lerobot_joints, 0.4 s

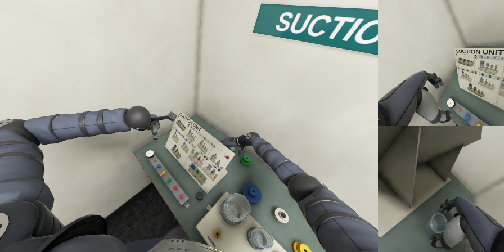R joints 48 19 -59 43 89 -49 -66, 619 -136 816, 0 0 -100, 40 92 0, 64, tips 15 7 124, 24 86 126, 6 86 125, -10 40 66, -22 39 60. L joints 73 60 -82 129 42 -89 89, 480 241 1082, 0 0 -100, -94 -34 0, 64, tips 15 -7 125, 24 -86 125, 6 -86 125, -10 -41 66, -21 -39 60. Torso joints 829. Base. Camera 129 15 1541, 67 13 -73, 19 -98 0
{"right_j1.pos": 48.2, "right_j2.pos": 19.2, "right_j3.pos": -59.5, "right_j4.pos": 42.5, "right_j5.pos": 89.1, "right_j6.pos": -49.2, "right_j7.pos": -66.2, "right_grip.pos": 66, "right_thumb_x.pos": 15.1, "right_thumb_y.pos": 7.2, "right_thumb_z.pos": 124.5, "right_index_x.pos": 23.6, "right_index_y.pos": 85.7, "right_index_z.pos": 125.6, "right_middle_x.pos": 6.4, "right_middle_y.pos": 86.2, "right_middle_z.pos": 125.4, "right_ring_x.pos": -9.9, "right_ring_y.pos": 40.1, "right_ring_z.pos": 66.4, "right_little_x.pos": -21.6, "right_little_y.pos": 39.2, "right_little_z.pos": 60.1, "left_j1.pos": 73.1, "left_j2.pos": 59.9, "left_j3.pos": -81.8, "left_j4.pos": 129.2, "left_j5.pos": 42.4, "left_j6.pos": -89.4, "left_j7.pos": 88.9, "left_grip.pos": 67, "left_thumb_x.pos": 15.0, "left_thumb_y.pos": -6.9, "left_thumb_z.pos": 124.6, "left_index_x.pos": 23.7, "left_index_y.pos": -85.7, "left_index_z.pos": 124.9, "left_middle_x.pos": 6.3, "left_middle_y.pos": -86.5, "left_middle_z.pos": 125.1, "left_ring_x.pos": -9.9, "left_ring_y.pos": -40.7, "left_ring_z.pos": 65.8, "left_little_x.pos": -21.5, "left_little_y.pos": -39.1, "left_little_z.pos": 59.6, "t1.pos": 829.3, "forward.pos": 0.0, "left.pos": 0.0, "turn_left.pos": 0.0}

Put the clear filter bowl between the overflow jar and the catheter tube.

{"right_j1.pos": 48.0, "right_j2.pos": 18.2, "right_j3.pos": -59.0, "right_j4.pos": 40.4, "right_j5.pos": 89.5, "right_j6.pos": -48.8, "right_j7.pos": -68.0, "right_grip.pos": 65, "right_thumb_x.pos": 15.2, "right_thumb_y.pos": 9.1, "right_thumb_z.pos": 124.5, "right_index_x.pos": 23.6, "right_index_y.pos": 84.3, "right_index_z.pos": 125.6, "right_middle_x.pos": 6.4, "right_middle_y.pos": 84.3, "right_middle_z.pos": 125.4, "right_ring_x.pos": -9.9, "right_ring_y.pos": 40.1, "right_ring_z.pos": 66.4, "right_little_x.pos": -21.4, "right_little_y.pos": 39.3, "right_little_z.pos": 60.2, "left_j1.pos": 73.1, "left_j2.pos": 59.9, "left_j3.pos": -81.8, "left_j4.pos": 129.2, "left_j5.pos": 42.4, "left_j6.pos": -89.3, "left_j7.pos": 88.9, "left_grip.pos": 66, "left_thumb_x.pos": 15.0, "left_thumb_y.pos": -6.9, "left_thumb_z.pos": 124.2, "left_index_x.pos": 23.7, "left_index_y.pos": -85.9, "left_index_z.pos": 124.9, "left_middle_x.pos": 6.3, "left_middle_y.pos": -86.7, "left_middle_z.pos": 125.1, "left_ring_x.pos": -9.9, "left_ring_y.pos": -40.7, "left_ring_z.pos": 65.5, "left_little_x.pos": -20.9, "left_little_y.pos": -39.1, "left_little_z.pos": 59.1, "t1.pos": 829.3, "forward.pos": 0.0, "left.pos": 0.0, "turn_left.pos": 0.0}
